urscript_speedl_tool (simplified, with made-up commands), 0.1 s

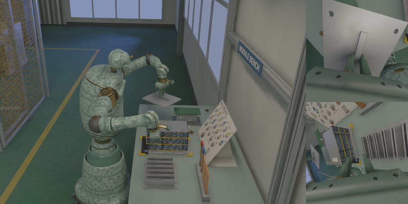R 55 909 1465, 27 81 52, -1 54 -84, 34. L 87 953 2123, 0 100 0, -66 0 -75, 16. Base. Camera 1155, 1 43 90, 100 -2 0

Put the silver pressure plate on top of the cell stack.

right: speedl(in_tool([0.000, 0.000, 0.000, 0.00, 0.00, 0.00]), a=5)
right: rq_move(177)
left: speedl(in_tool([0.176, 0.158, -0.089, -0.06, -0.04, -1.64]), a=5)
left: rq_move(255)
set_base([0.000, 0.000, 0.00])
